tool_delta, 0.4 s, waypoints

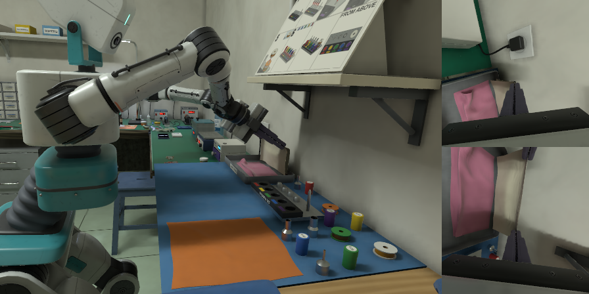R 217 200 985, 81 55 20, 53 -84 13, 2. L 172 200 1175, 82 54 20, 53 -84 13, 2. Base. Camera 326, 1 21 98, 100 -4 0

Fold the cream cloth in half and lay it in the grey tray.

R500500500500500500499 L500500500500500500501 B500500500
